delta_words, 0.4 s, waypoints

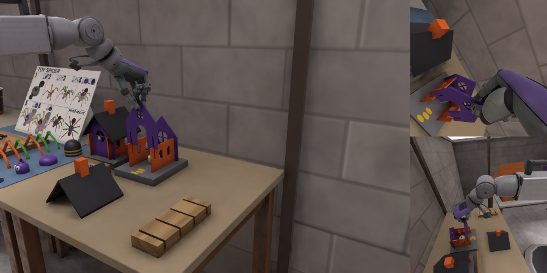R -188 198 894, 32 94 -15, 41 1 91, 0, tips 16 43 122, 20 57 121, 5 56 123, -8 31 78, -18 32 71. Base. Camera 1192, 0 31 95, 100 1 0

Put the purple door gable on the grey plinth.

R left 1 down 21 tipnear 1t501514494i500493498m500494497r500500500l500500501
